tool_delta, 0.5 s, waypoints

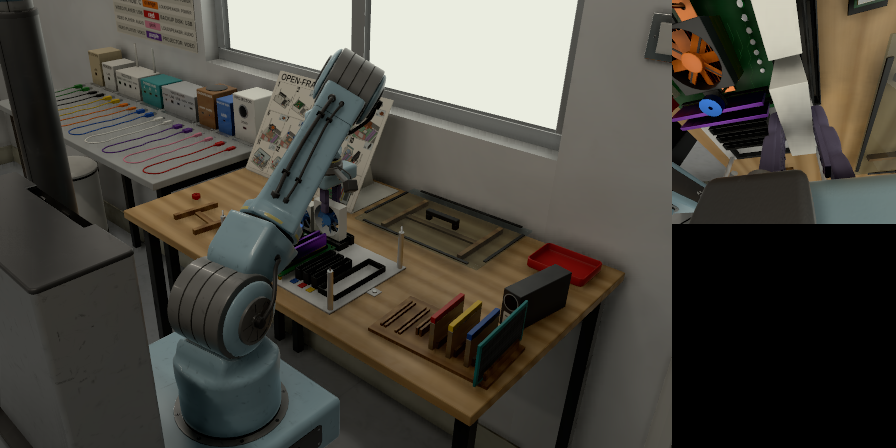R -18 639 1307, -1 100 0, 69 1 72, 24. Base. Camera 742, 0 46 89, 100 0 0

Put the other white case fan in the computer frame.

R499501509499499501476
